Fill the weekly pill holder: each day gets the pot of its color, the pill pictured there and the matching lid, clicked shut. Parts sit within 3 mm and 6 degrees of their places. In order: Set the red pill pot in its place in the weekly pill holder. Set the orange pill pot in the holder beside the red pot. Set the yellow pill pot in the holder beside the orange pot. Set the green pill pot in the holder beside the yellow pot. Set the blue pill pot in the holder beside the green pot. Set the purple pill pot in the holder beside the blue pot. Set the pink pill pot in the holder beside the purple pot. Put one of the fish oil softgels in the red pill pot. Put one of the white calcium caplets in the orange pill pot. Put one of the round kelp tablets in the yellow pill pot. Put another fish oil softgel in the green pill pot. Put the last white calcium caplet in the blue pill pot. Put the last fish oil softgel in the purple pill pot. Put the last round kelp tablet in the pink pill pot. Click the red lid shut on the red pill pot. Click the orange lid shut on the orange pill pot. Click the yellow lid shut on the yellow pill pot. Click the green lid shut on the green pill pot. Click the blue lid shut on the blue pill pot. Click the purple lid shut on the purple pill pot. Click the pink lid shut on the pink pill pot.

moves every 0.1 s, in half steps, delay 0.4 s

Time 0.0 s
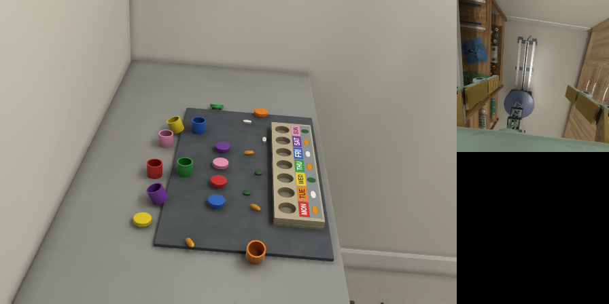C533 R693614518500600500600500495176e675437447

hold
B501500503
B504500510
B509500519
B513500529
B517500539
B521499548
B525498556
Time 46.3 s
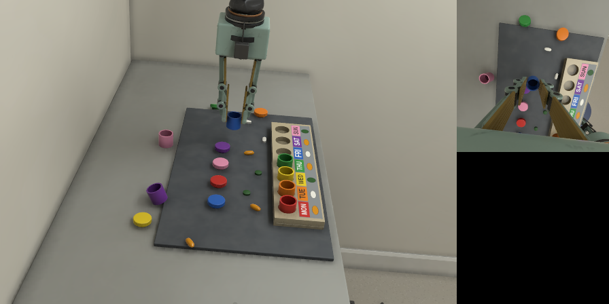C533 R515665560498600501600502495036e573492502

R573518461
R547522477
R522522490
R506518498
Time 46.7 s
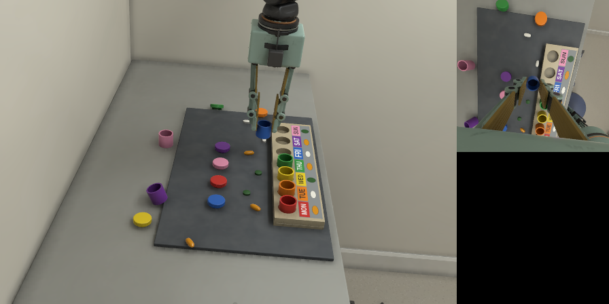C533 R536665549499600501600502495036e582484497

R500512500
hold
hold
hold
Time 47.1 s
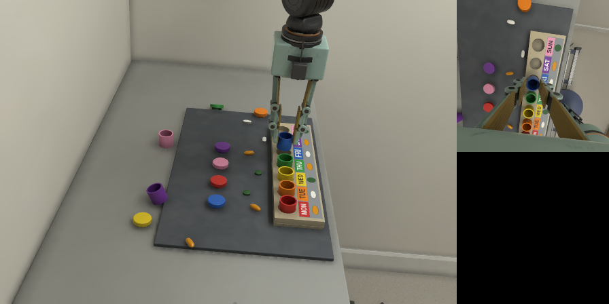C533 R547669543499600500600501495036e586482498

R500500500
R500502500
R500506500
R500508500
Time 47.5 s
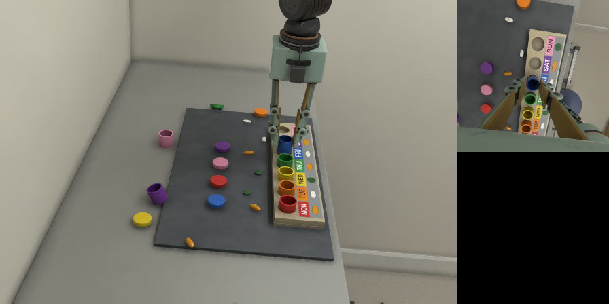C533 R547671543500600500600500495036e584484499

R500508500
R500508500
R500508500
R500510500
R500510500
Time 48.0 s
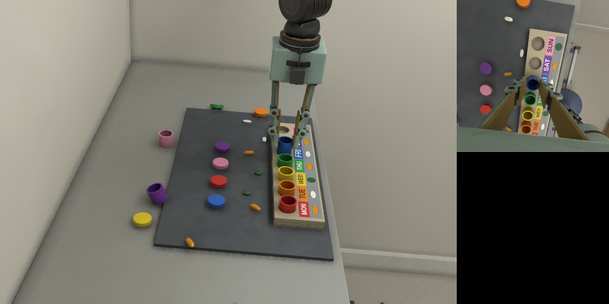C533 R547671543500600500600500495036e584484499

R500510500
R500506500
R500504500
hold
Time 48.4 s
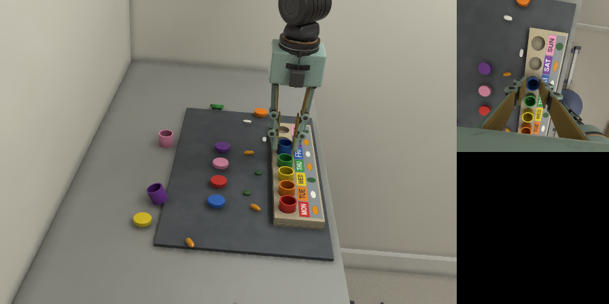C533 R547673543500600500600500495036e583485500

hold
hold
R500500500500500500514
hold
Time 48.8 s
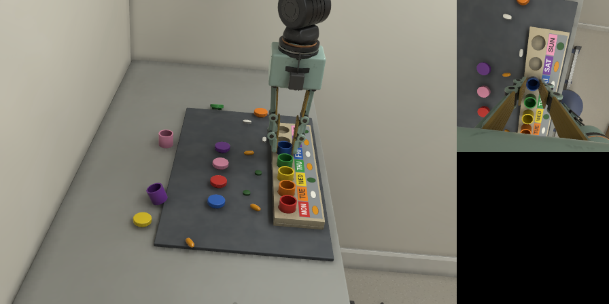C533 R547675543500600500600500495036e582486501

hold
hold
R500490500
R500474500
R491460493500494500500
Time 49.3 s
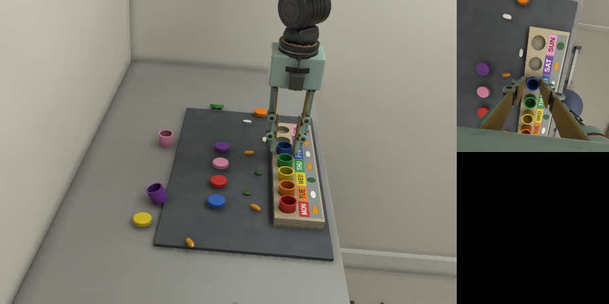C533 R547675543500600500600500495050e582486501

R472458482498482501500
R454466472496472499500
R442478463493468498500
R437488461493466498500
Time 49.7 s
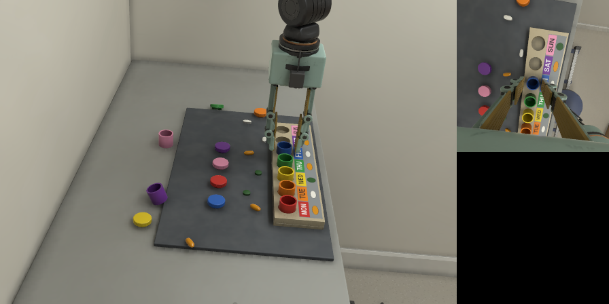C533 R547673543500600500600500495050e584485500

R435492460494464500500
R435494460494464500500
R435496460494464500500
R436498459493464498500
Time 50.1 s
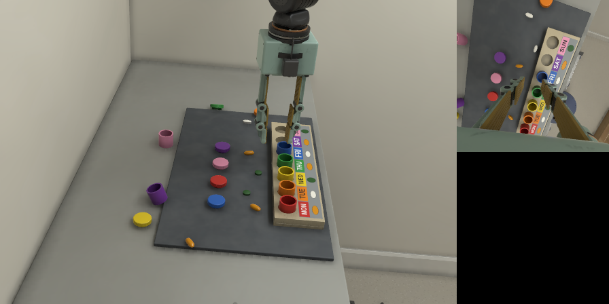C533 R538665538501600498599500513050e582482493

R436498459493464498500
R435498460494464500500
R435500460494464500500
R436500459494464500500
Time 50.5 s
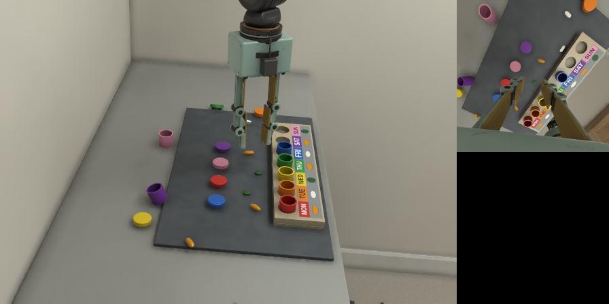C533 R524664529504600495592499539050e573484488

R436500459495464498500
R436502459495466498500
R435506460495466498500
R437504461495464498500
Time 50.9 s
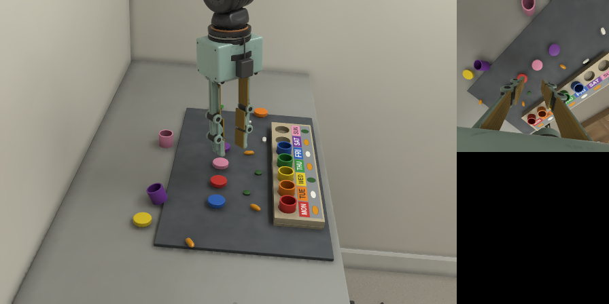C533 R512663522507599493580499560050e564487483

R437504461497464497500
R435508460497464497500
R435508460497464497500
R437512461497466499500
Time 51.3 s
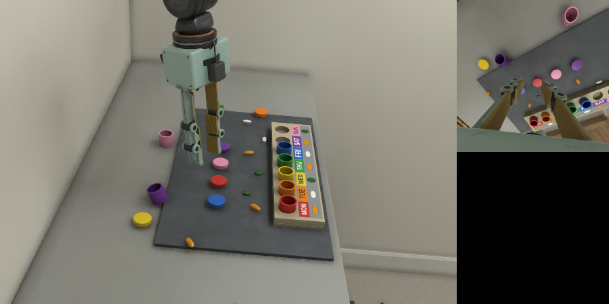C533 R496664512513599492558499581050e554493478

R440516462497466499500
R451522469499470498500
R470524483499478498500
R489520493500486500500
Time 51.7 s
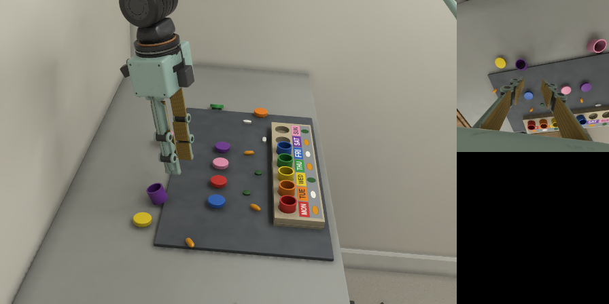C533 R482665503519598494534499594050e543499472

R498512501
R502506499
hold
hold
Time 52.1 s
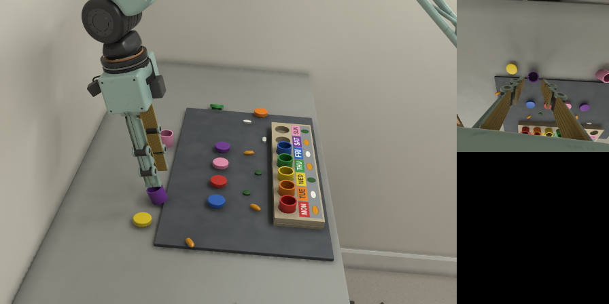C533 R472669497523597498512500599050e533507467

R501500502
hold
hold
R500512500500498500500
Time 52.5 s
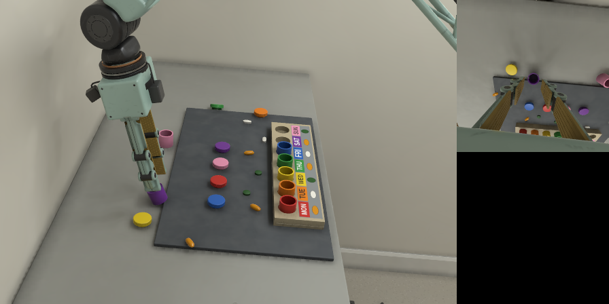C533 R472671497523597498509500600050e533507467

R500524500
R500530500
R500526500
R500520500
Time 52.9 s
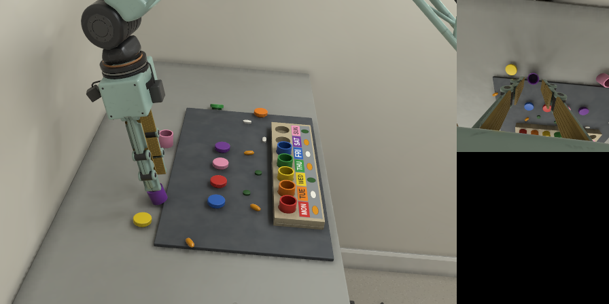C533 R472671497522597498510500600050e533507467

R500514500
R500506500
R500502500
R500502500500500500480
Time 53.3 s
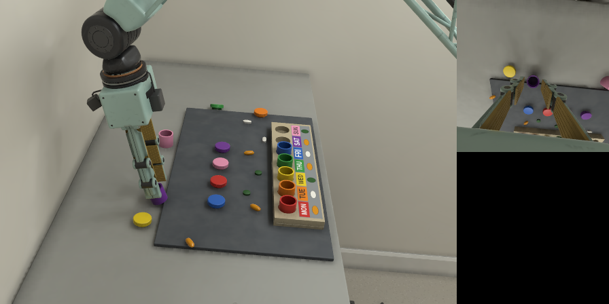C533 R472676497523597498509500600050e530510468

hold
R500500500
hold
hold
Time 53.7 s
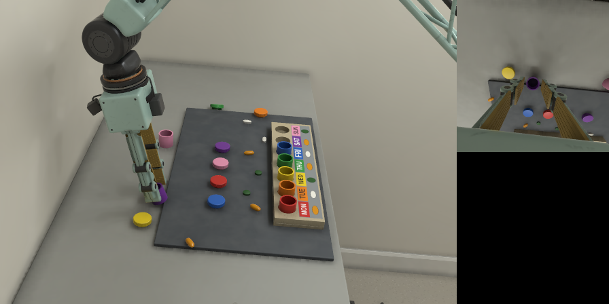C533 R472678497523597498509500600050e530511468

hold
R500498500500500500492
R500482500
R503466503500502500500
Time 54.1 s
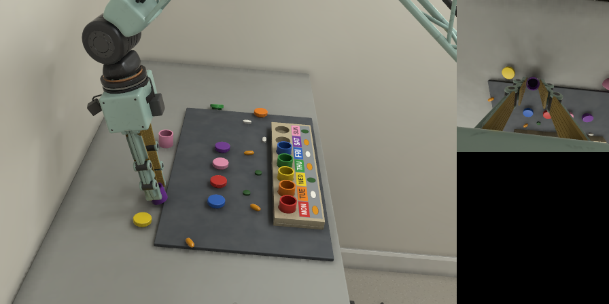C533 R472678497523597498509500600036e530511468

R521454516499512503500
R541454532499522504500
R559462545500530506500
R563472550501534508500
R563480552502536506500
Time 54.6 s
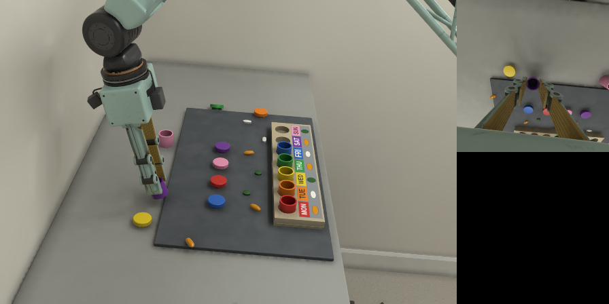C533 R472673497522598498510499599036e531509468

R565484551502536506500
R566486553504536505500
R566488553504536505500
R563490552506536504500
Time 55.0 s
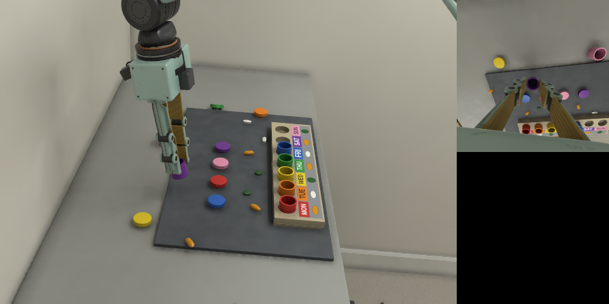C533 R485666507515599495533500595036e544499474

R566492553506536504500
R568492552508536504500
R566494553508536504500
R564496554508536504500
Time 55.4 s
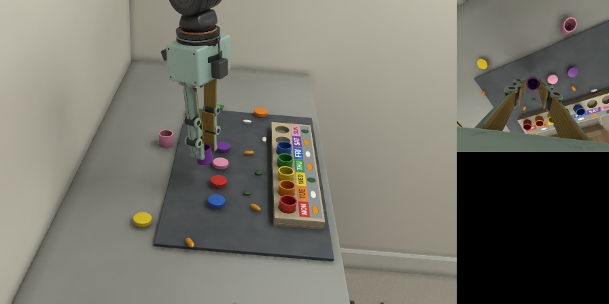C533 R499663518508599493557501582036e556492481

R566496553507536502500
R568496552509536501500
R568496552509536501500
R566500553509534501500
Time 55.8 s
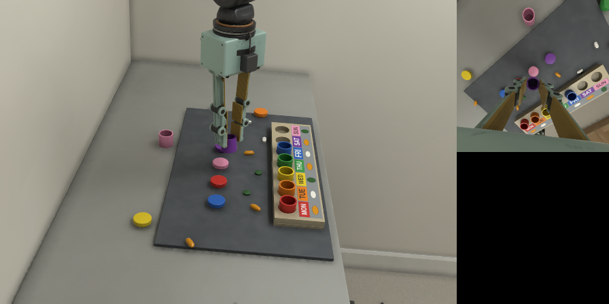C533 R511662528503600495575501566036e568486486

R566502553509534501500
R566504553510536498500
R566506553510536498500
R558518549510536498500
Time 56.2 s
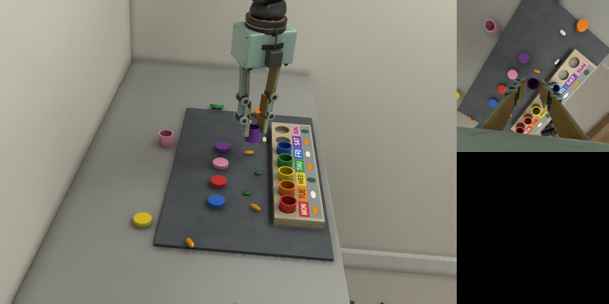C533 R528661541498600501592501540036e578482490

R554528542510534498500
R532532525509528497500
R509528507508518497500
R497518499505508496500
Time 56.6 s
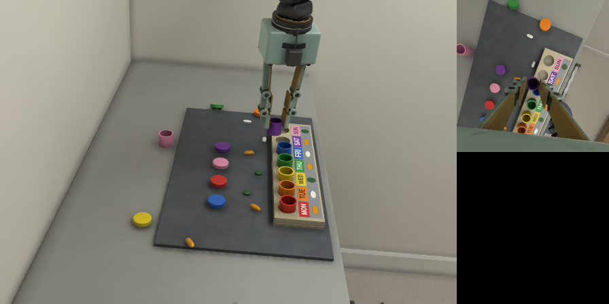C533 R542663552498600506599501514036e586481495

R497512499
R497504499500502500500
R500502500
hold
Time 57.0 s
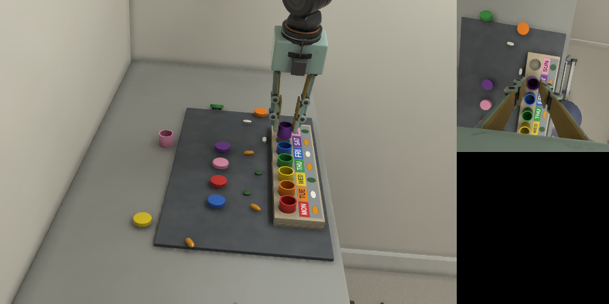C533 R548669557500599511600500496036e587483500

hold
hold
R498504501
R500508500
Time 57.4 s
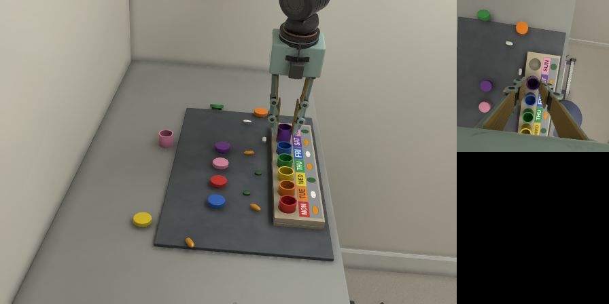C533 R547670556501599512600500495036e585484500

R500510500
R499508498
R499508498
R500510500
R500498500
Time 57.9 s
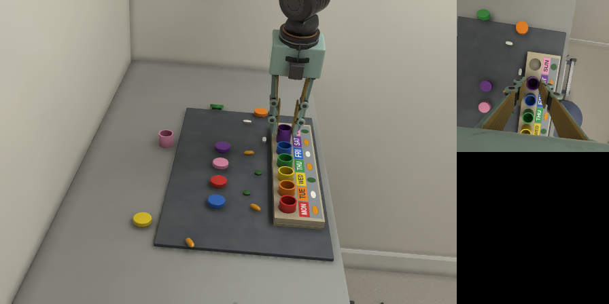C533 R547671557501599512600500495036e585485501

hold
hold
hold
hold
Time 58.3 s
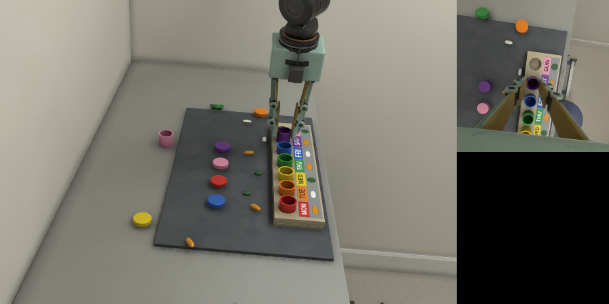C533 R547673556501599512600500495036e584486501

hold
hold
R500504500
R500506500
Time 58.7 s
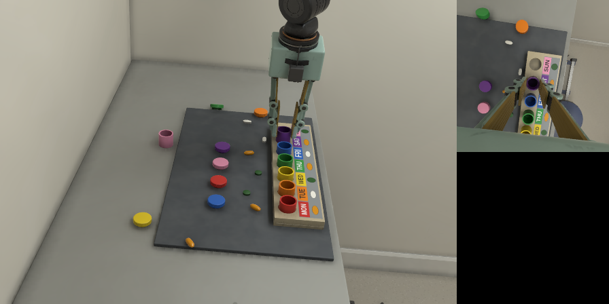C533 R547672556501599512600500495036e584485501

R500506500
R502504499
R502506499
R500506500
R500506500
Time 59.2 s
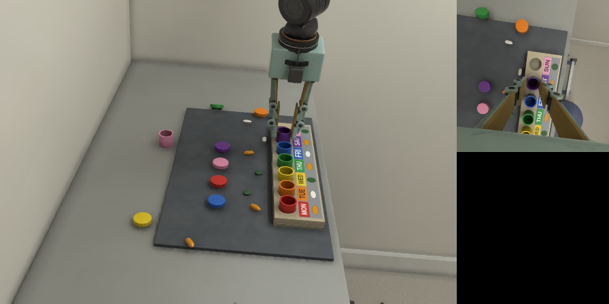C533 R547673556501599512600500495036e584486501

R500506500
R500506500
R500506500
R500506500
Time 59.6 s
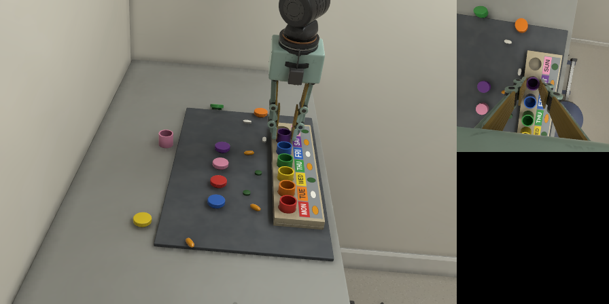C533 R547674556501599512600500495036e583486502

R500506500
hold
hold
hold
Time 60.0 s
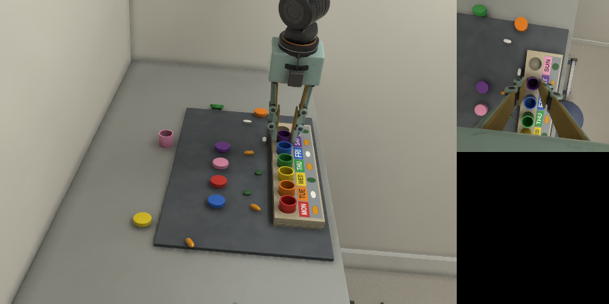C533 R547675556501599512600500495036e583487503

hold
hold
hold
R500504500
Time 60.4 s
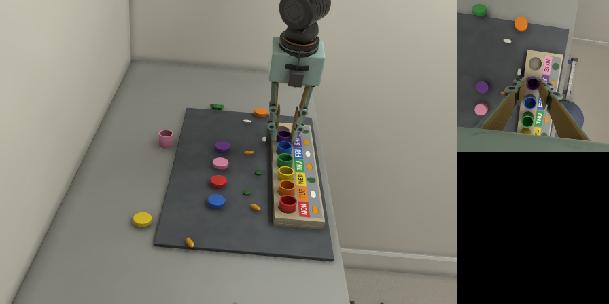C533 R547675556500599511600500495036e583487503

R499504498
R499506496
R497506499
R496506501
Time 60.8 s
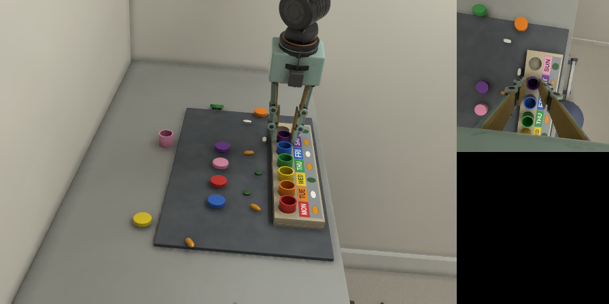C533 R547675556500599512600500495036e583487503

hold
R498504501
R499504503
hold
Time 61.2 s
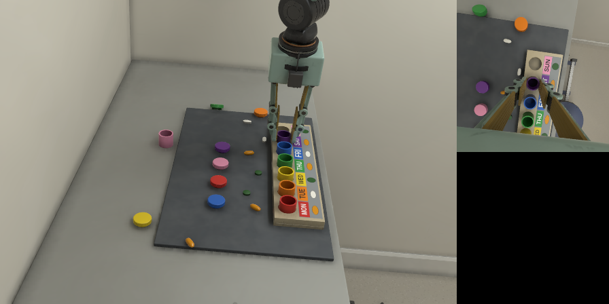C533 R547675556501599512600500495036e582487503

R501506504
R503506503
R505506502
R504504501
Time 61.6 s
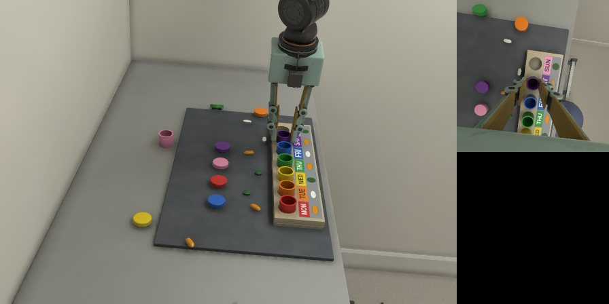C533 R547675556501599512600500495036e582487503

hold
R506506498
R505506496
hold
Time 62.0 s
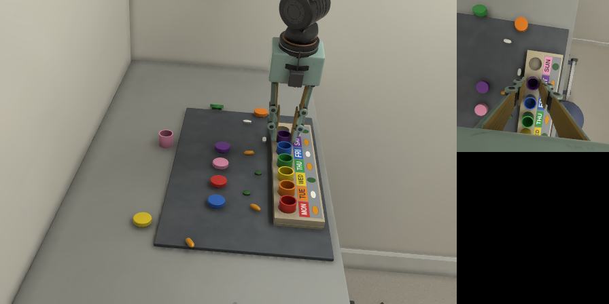C533 R547675556500599512600500495036e583487503

R504506494
R504506492
hold
R502506493
